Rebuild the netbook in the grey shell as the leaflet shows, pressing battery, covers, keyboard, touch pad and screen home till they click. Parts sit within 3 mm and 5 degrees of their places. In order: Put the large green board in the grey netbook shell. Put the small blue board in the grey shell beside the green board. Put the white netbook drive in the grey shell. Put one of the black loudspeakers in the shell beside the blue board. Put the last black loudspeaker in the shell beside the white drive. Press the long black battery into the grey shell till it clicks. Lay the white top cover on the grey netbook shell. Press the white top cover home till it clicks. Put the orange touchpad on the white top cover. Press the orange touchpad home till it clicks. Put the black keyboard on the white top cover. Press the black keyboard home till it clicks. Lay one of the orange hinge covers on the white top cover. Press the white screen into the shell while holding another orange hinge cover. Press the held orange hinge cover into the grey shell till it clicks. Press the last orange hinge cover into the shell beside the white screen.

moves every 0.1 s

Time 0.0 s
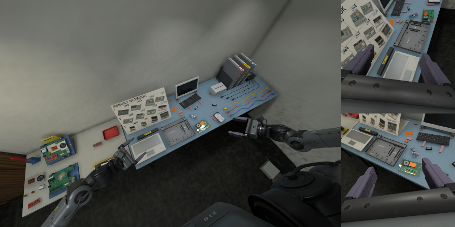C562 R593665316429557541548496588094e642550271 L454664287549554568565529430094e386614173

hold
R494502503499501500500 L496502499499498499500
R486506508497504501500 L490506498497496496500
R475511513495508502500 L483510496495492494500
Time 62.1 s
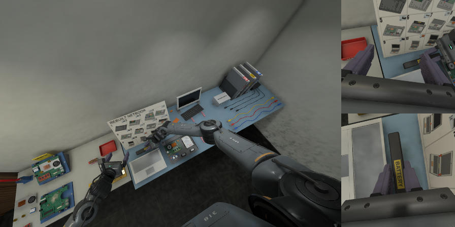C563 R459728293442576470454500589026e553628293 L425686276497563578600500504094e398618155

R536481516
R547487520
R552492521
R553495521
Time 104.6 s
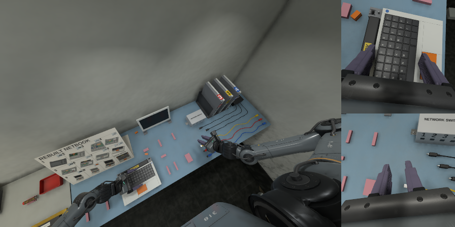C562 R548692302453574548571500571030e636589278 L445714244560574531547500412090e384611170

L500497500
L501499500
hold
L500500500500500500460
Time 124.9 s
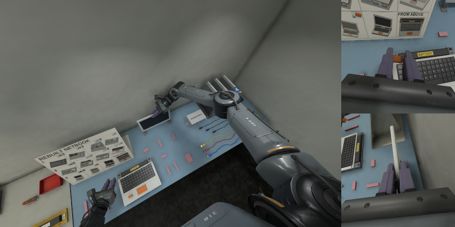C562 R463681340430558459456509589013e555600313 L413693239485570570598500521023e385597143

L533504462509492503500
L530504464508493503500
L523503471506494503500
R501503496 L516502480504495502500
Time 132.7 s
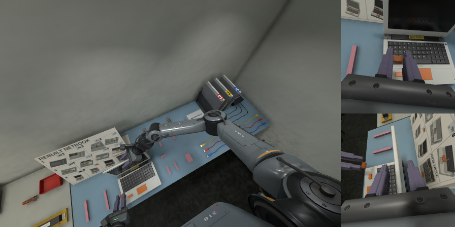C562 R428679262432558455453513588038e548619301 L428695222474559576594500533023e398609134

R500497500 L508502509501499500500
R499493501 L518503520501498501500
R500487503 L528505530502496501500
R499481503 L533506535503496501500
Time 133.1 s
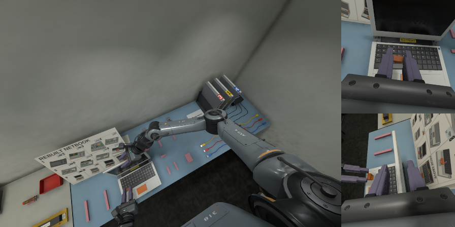C562 R428675262432558455453513588038e548617302 L437696231470557577593500537023e406620135

R499476503 L536506538503496501500
R500473504500501500500 L536506540502495501500
R510473507500504500500 L537507541502495501500
R522475511501507499500 L536508541503496501500
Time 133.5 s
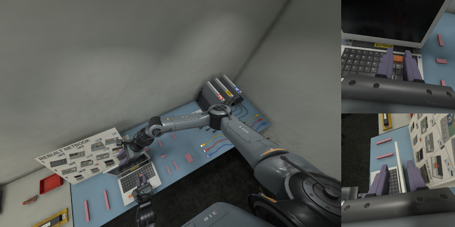C562 R431663265430558458457513590038e551613305 L453699249463553576590500543023e428639144

R539490518502512498500 L531510542503496501500
R550505524502517498500 L523512542502497501500e535522536
R556515526502518498500 L511513536501498500500
R556517526503518498500 L500513527500499500500
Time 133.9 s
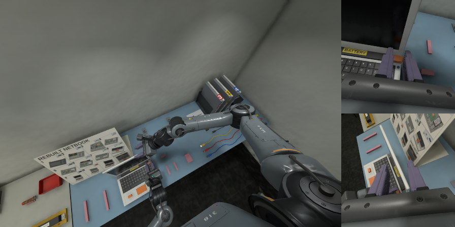C562 R455665278424562479481510598038e577613308 L463705268459550576588500548023e446648160

R555518526502518497500 L496514514
R556519526502518497500 L499514503
R557519526502519497500 L500511499
R558519525502518497500 L500507499
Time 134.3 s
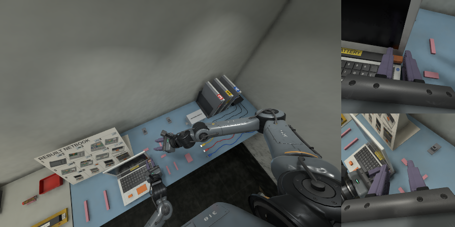C562 R478673288425566503510508599038e602611299 L460710269459551576588500547023e445650162

R557518526502518497500 L499503500
R557518527501518496500 L500502500
R558519526501518496500
R558519526501518497500 L500500500
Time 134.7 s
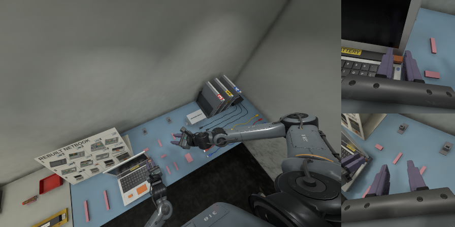C562 R504681299432570524537505593038e620603290 L460711269459551576588500547023e445650162

R558518526500519497500
R558518526500519496500
R557517525500518496500
R553516522500516497500
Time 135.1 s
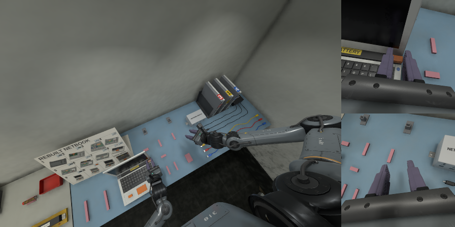C562 R530689311445573541562502578038e630595283 L460711269459551576588500547023e445650162

R542513518500513497500
R529509513500509498500
R515505507500505499500
hold
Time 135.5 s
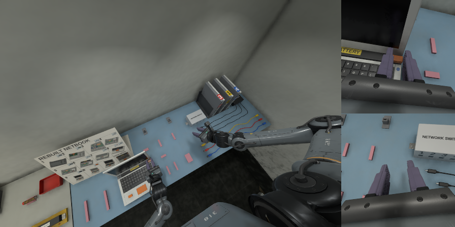C562 R541692316452574547571501571038e633591281 L460711269459551576588500547023e445650162

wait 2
R500500500
hold
L500501501
L499502502501500500500
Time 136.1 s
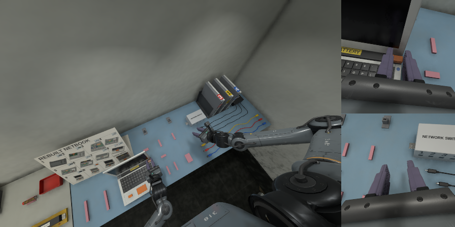C562 R541693315452574547571501571038e633591281 L460711269459551576588500547023e445650162

L499504502
L500506501
L500506500
L500505500
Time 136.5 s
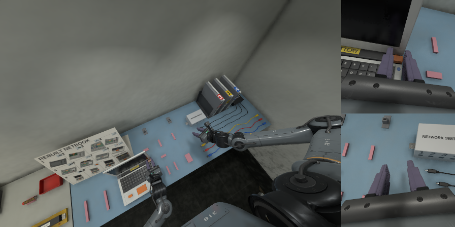C562 R541693315452574547571501571038e633591281 L460713269459550576588500547023e446650163

L500503500
L500502500
hold
hold
L500503500
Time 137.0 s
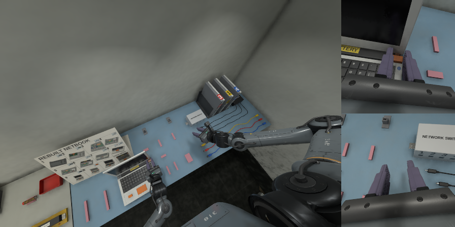C562 R541693315452574547571501571038e633591281 L460714269459550577588500547023e446650163

L500504500
L500506500
L500508500
L500509500
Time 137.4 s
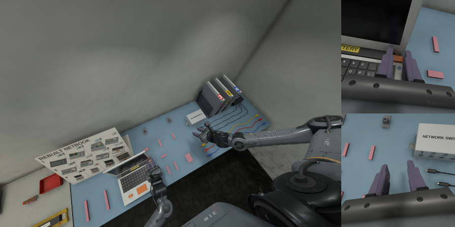C562 R541693315452574547571501571038e633591281 L460714269459549577588500547023e447650164

L500510501
hold
hold
L500508500498501499510
L500507500498501499506
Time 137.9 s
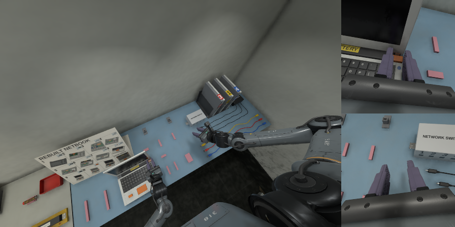C562 R541693315452574547571501571038e633591281 L460714269459548577588500547023e447650163

L500506501
L500504501
L500503501
L499500500
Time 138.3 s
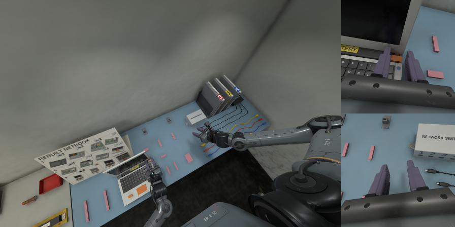C562 R541692316452574547571501571038e633591281 L460714270459549577588500547029e446650164

L500500499499500500500
L500500499
hold
hold
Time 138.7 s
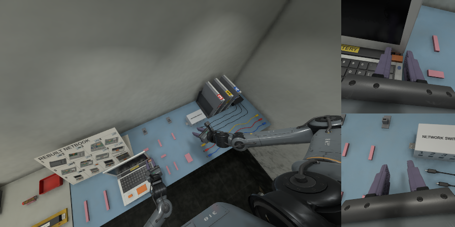C562 R541692315452574547571501571038e633591281 L460714269459550576588500547029e446650163

hold
hold
L500497500
L500494500
L502491497
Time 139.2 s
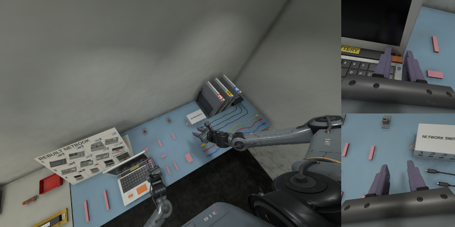C562 R541692315452574547571501571038e633591281 L460713269459550576588500547029e446650163

L503489494
L506487488
L507485483500500500507
L499481478
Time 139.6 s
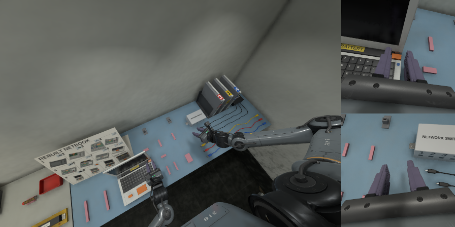C562 R541693315452574547571501571038e633591281 L462707264460550576588500547029e445649158

L488477474
L476480463
L470485454
L467488449
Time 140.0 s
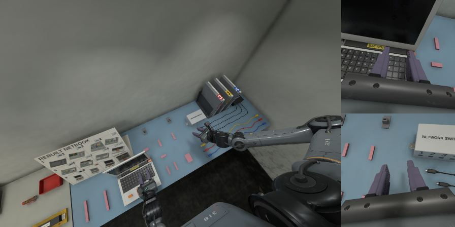C562 R541693315452574547571501571038e633591281 L453699248460550576588500547036e433641145

L467490448e461468470
L467492449e462466475
L468495453
L475503462
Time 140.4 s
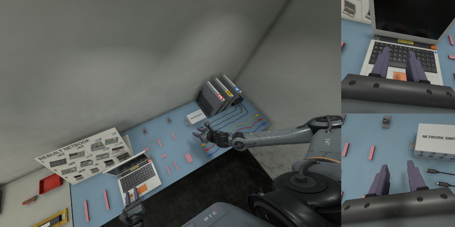C562 R541692315452574547571501571038e633591281 L439695226460550576588500547036e416626133

L483510473
L492514487
L497515497
L500511501
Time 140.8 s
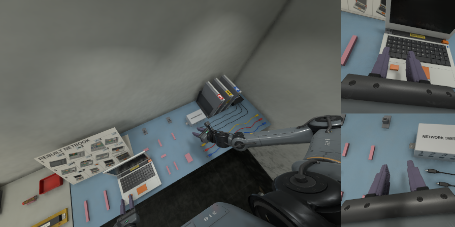C562 R541692315452574547571501571038e633591281 L434700218460550577588500547036e414623131

L501507500
L500504500
L500502500
hold
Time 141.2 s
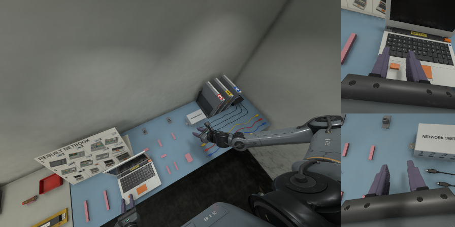C562 R541692316452574547571501571038e633591281 L434702218459550577588500547036e415624131

hold
L500510500
L500520500
L501519500
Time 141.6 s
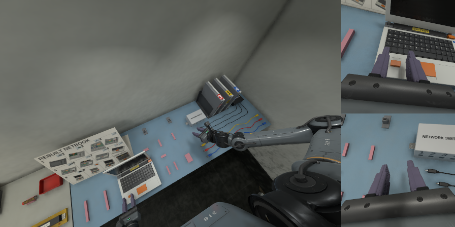C562 R541692315452574547571501571038e633591281 L434708218459550577588500547036e417626132

L500515500
L499512500
L500509500
L500505500
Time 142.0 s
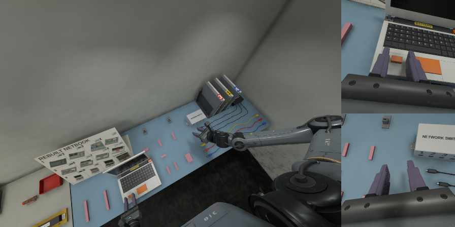C562 R541692315452574547571501571038e633591281 L434712218459550577588500547036e419628133

L500502500
hold
L500500500500500500464
hold
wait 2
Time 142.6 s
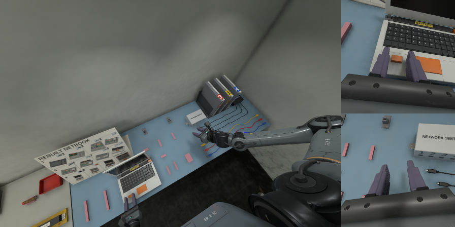C562 R541692315452574547571501571038e633591281 L434713218459550577588500547033e419628133

hold
hold
hold
hold
L500497500
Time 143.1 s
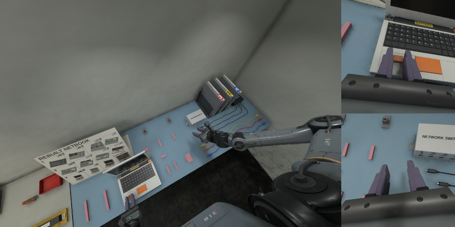C562 R541692315452574547571501571038e633591281 L434713218459550577588500547023e419628133

L500494500
L500490500
L499486501
L491484507
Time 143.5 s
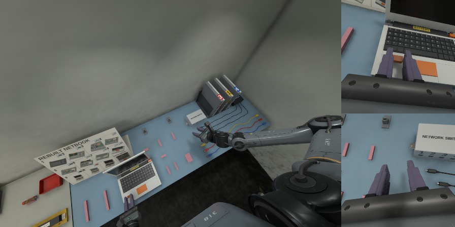C562 R541692315452574547571501571038e633591281 L434707219459550576588500547023e417626132

L482484515
L472489525
L465495531501499500500
L465499534
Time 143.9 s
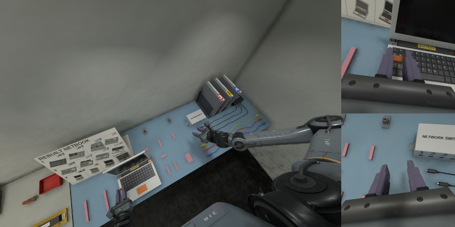C562 R541692316452574547571501571038e633591281 L421703230459549577588500548023e410623136

L469503534e484500519
L476506529499500500500
L483508523
L493511512
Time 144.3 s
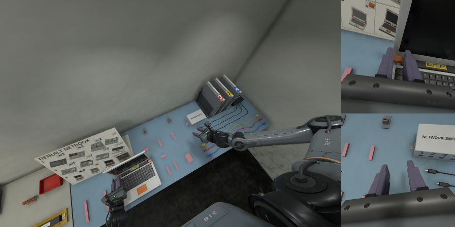C562 R541692315452574547571501571038e633591281 L411706242458550576588500548023e405624143

L499513504
L500511499
L500507499
L500503500
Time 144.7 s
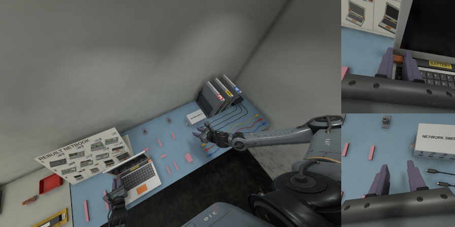C562 R541692315452574547571501571038e633591281 L411711242459550576588500548023e407627144

L500502500
hold
L500500500
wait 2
L499501502500501500500
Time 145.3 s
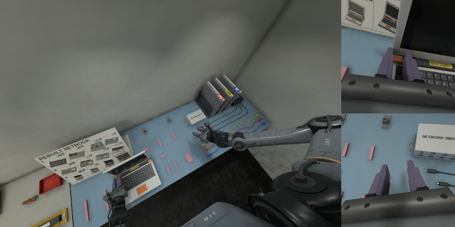C562 R541692315452574547571501571038e633591281 L411711242459550576588500548023e407627144

L499503503
L499504502
L500504501
L500505500
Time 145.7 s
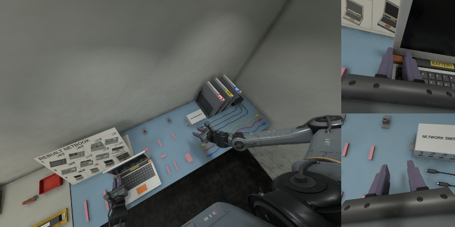C562 R541692315452574547571501571038e633591281 L411712243459550576588500547023e407628145

L500504500
L501502500
hold
hold
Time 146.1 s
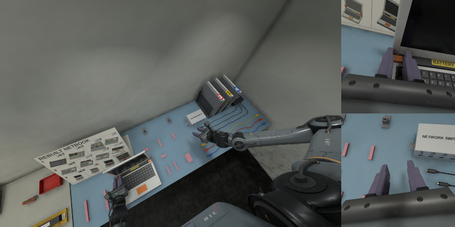C562 R541692315452574547571501571038e633591281 L411714243459550577588500547023e408628145

L500502500
L500504500
L500505500
L500507500
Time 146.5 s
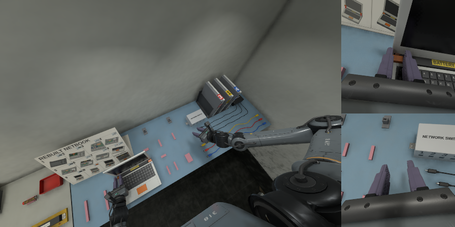C562 R541693315452574547571501571038e633591281 L411714243459549577588500547023e408629146

L500508500
L500509500
hold
L500509500
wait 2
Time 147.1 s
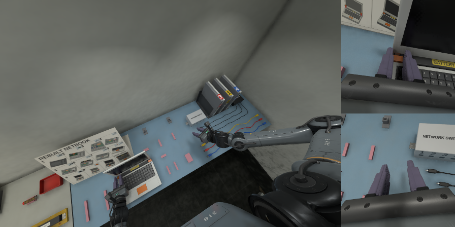C562 R541693315452574547571501571038e633591281 L411714243459548577588500547023e409629146

L500507500498501499510
L500506500498501499506
L500505500498500500500
L500504500
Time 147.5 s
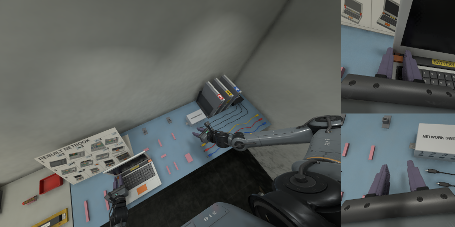C562 R541693315452574547571501571038e633591281 L411714243459548577588500547023e409629146

L500502500
hold
L500501500
hold
hold
